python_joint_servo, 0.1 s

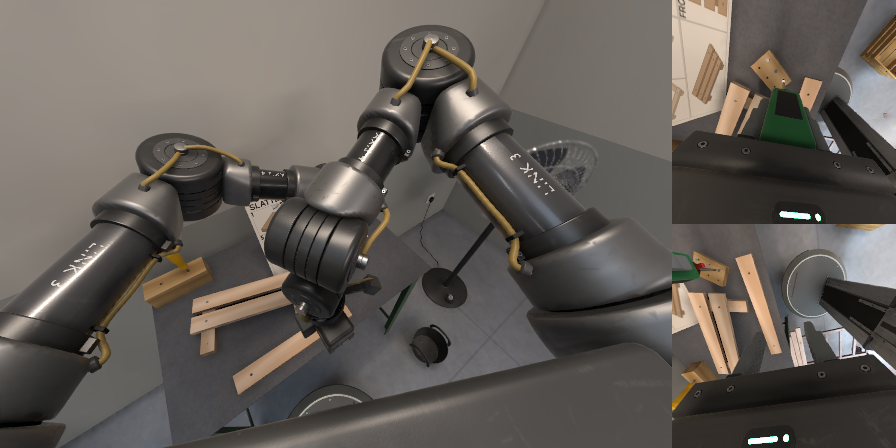R joints 108 -9 -100 137 -68 3 121, 269 -18 299, 0 0 -100, -92 -40 0, 54. L joints 93 -11 -111 81 -69 6 117, 475 -58 198, 0 0 -100, -91 -42 0, 42. Torso joints 893. Base. Camera 128 -14 767, 66 -12 -75, -17 -98 0
right.servo_j([1.891, -0.153, -1.745, 2.398, -1.192, 0.058, 2.120])
right.gripper.move(0.054)
left.servo_j([1.615, -0.191, -1.942, 1.406, -1.204, 0.106, 2.037])
left.gripper.move(0.042)
torso.move(0.893)
base.move(0.000, 0.000, 0.000)

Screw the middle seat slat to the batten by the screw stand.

right.servo_j([1.891, -0.154, -1.744, 2.401, -1.192, 0.057, 2.123])
left.servo_j([1.591, -0.191, -1.954, 1.398, -1.194, 0.086, 2.031])
left.gripper.move(0.032)
